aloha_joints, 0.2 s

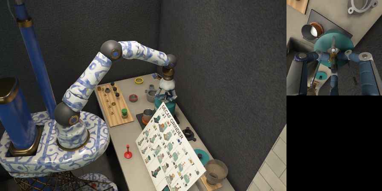R joints -41 44 -21 78 16 60 1, 548 258 972, 1 -1 -100, 96 29 0, 20, tips 0 -20 132, 16 8 132, -15 9 132. Torso joints 575. Base. Camera 330 -799 1957, 6 74 -67, 100 -6 2
[-0.713, 0.774, -0.360, 1.365, 0.278, 1.050, 0.014, 0.14, 0.000, -0.020, 0.132, 0.016, 0.008, 0.132, -0.015, 0.009, 0.132, 0.575, 0.000, 0.000, 0.000]

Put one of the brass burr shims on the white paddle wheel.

[-0.713, 0.774, -0.360, 1.366, 0.278, 1.049, 0.014, 0.14, 0.000, -0.021, 0.132, 0.016, 0.008, 0.132, -0.015, 0.009, 0.132, 0.575, 0.000, 0.000, 0.000]
